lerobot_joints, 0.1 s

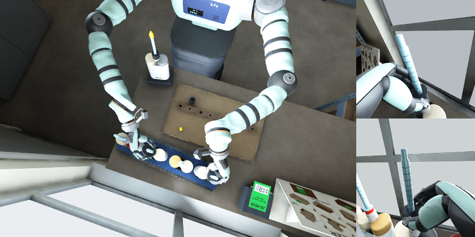R joints 101 42 -94 65 105 -20 73, 714 -21 269, 11 76 -64, 99 -10 4, 25, tips 13 20 104, 18 57 105, 3 58 105. L joints 92 45 -68 66 75 -96 146, 729 220 269, 45 -22 -87, -44 -90 0, 24, tips 12 -20 104, 18 -57 105, 3 -57 105. Torso joints 229. Base. Camera 721 90 1061, -20 -7 -98, -31 95 0
{"right_j1.pos": 101.2, "right_j2.pos": 42.4, "right_j3.pos": -93.9, "right_j4.pos": 65.1, "right_j5.pos": 105.4, "right_j6.pos": -19.5, "right_j7.pos": 72.7, "right_grip.pos": 31, "right_thumb_x.pos": 12.6, "right_thumb_y.pos": 20.3, "right_thumb_z.pos": 104.4, "right_index_x.pos": 17.7, "right_index_y.pos": 57.2, "right_index_z.pos": 105.3, "right_middle_x.pos": 3.0, "right_middle_y.pos": 57.8, "right_middle_z.pos": 105.1, "left_j1.pos": 92.0, "left_j2.pos": 44.9, "left_j3.pos": -67.6, "left_j4.pos": 66.2, "left_j5.pos": 75.5, "left_j6.pos": -95.7, "left_j7.pos": 145.9, "left_grip.pos": 30, "left_thumb_x.pos": 12.4, "left_thumb_y.pos": -20.0, "left_thumb_z.pos": 104.5, "left_index_x.pos": 18.1, "left_index_y.pos": -56.6, "left_index_z.pos": 105.4, "left_middle_x.pos": 3.2, "left_middle_y.pos": -57.0, "left_middle_z.pos": 105.1, "t1.pos": 229.5, "forward.pos": 0.0, "left.pos": 0.0, "turn_left.pos": 0.0}

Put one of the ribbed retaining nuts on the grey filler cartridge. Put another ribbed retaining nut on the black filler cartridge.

{"right_j1.pos": 100.3, "right_j2.pos": 42.1, "right_j3.pos": -94.0, "right_j4.pos": 64.8, "right_j5.pos": 104.7, "right_j6.pos": -18.6, "right_j7.pos": 72.5, "right_grip.pos": 12, "right_thumb_x.pos": 13.2, "right_thumb_y.pos": 32.3, "right_thumb_z.pos": 101.4, "right_index_x.pos": 17.4, "right_index_y.pos": 49.5, "right_index_z.pos": 103.5, "right_middle_x.pos": 3.3, "right_middle_y.pos": 54.0, "right_middle_z.pos": 103.8, "left_j1.pos": 91.0, "left_j2.pos": 44.9, "left_j3.pos": -67.8, "left_j4.pos": 66.6, "left_j5.pos": 74.5, "left_j6.pos": -94.9, "left_j7.pos": 146.3, "left_grip.pos": 12, "left_thumb_x.pos": 13.8, "left_thumb_y.pos": -34.7, "left_thumb_z.pos": 100.6, "left_index_x.pos": 17.0, "left_index_y.pos": -47.3, "left_index_z.pos": 102.6, "left_middle_x.pos": 3.5, "left_middle_y.pos": -51.7, "left_middle_z.pos": 103.5, "t1.pos": 229.5, "forward.pos": 0.0, "left.pos": 0.0, "turn_left.pos": 0.0}
